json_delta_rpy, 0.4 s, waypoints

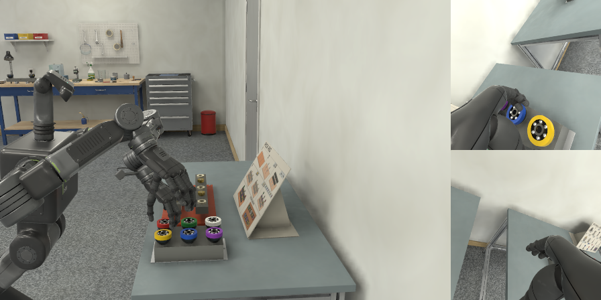R 474 -432 321, 0 0 -100, 88 -47 0, 96, tips 15 -12 123, 21 106 124, 4 106 125, -13 107 122, -28 104 102. L 422 -150 136, 0 0 -100, -83 57 0, 74, tips 15 -2 124, 24 -91 126, 7 -91 126, -10 -41 66, -21 -39 59. Base. Camera 535 -1391 706, 7 96 -26, 100 -8 -1

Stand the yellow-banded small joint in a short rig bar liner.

{"right": {"position": {"x": 0.1, "y": 0.3, "z": -0.1}}, "left": {"position": {"x": 0.3, "y": -0.3, "z": -36.2}, "rotation": {"roll": -0.4, "pitch": 0.0, "yaw": -0.3}, "thumb": {"thumb_x": 0.0, "thumb_y": -1.5, "thumb_z": 0.0}, "index": {"index_x": 0.0, "index_y": 0.6, "index_z": -0.1}, "middle": {"middle_x": -0.1, "middle_y": 0.6, "middle_z": -0.1}, "ring": {"ring_x": 0.0, "ring_y": -0.1, "ring_z": 0.0}, "little": {"little_x": 0.2, "little_y": 0.1, "little_z": -0.1}}, "base": {"forward": 0.0, "left": 0.2, "turn_left": 0.0}}
